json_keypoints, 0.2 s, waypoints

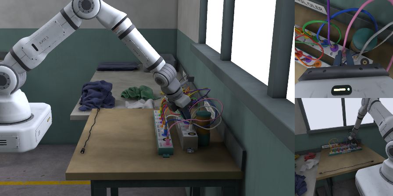R 741 51 954, 45 25 -86, 49 -87 0, 13. Camera 532 -1305 1420, 3 96 -27, 100 -3 0
{"arm": {"points": [687.1, 20.6, 1057.3, 732.9, 65.4, 954.5, 749.2, 36.7, 954.5]}}

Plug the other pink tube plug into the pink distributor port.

{"arm": {"points": [686.3, 20.5, 1051.9, 735.3, 59.7, 949.2, 745.2, 42.3, 949.2]}}
